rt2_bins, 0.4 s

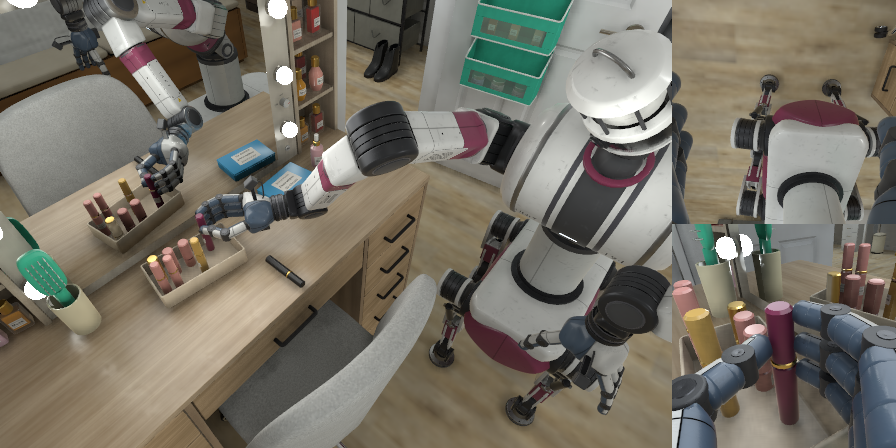R 680 -617 95, 82 -57 -5, -57 -82 0, 13, tips 0 -17 145, 23 14 147, 0 14 147, -23 14 147. L 457 112 44, 0 0 -100, 0 -100 0, 126, tips 0 76 145, 23 -74 147, 0 -74 147, -23 -74 147. Camera 964 9 778, -51 -44 -74, -66 75 0

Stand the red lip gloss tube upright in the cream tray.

0 128 128 127 128 128 128 255 128 128 128 128 128 128 128 128 128 128 128 128 128 128 128 128 128 128 0 128 128 128 128 128 128 128 128 128 128 128 128
